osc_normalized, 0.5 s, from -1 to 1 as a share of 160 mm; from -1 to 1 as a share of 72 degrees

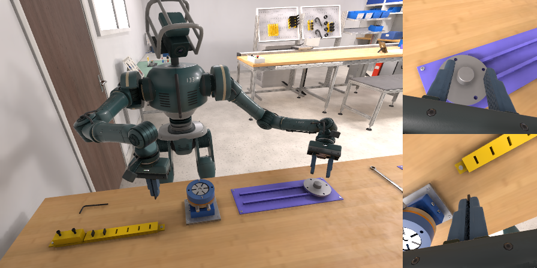R 543 -105 136, 0 0 -100, -26 -97 0, 3. L 489 512 77, 68 -47 -56, -58 -82 -1, 42. Base. Camera 1036 -2 604, -87 10 -48, 13 99 -4

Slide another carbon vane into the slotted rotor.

[-0.163, 0.693, 0.119, 0.004, 0.002, -0.143, 1.00, 0.000, 0.000, 0.000, 0.000, 0.000, 0.000, 0.24, 0.000, 0.000, 0.000]
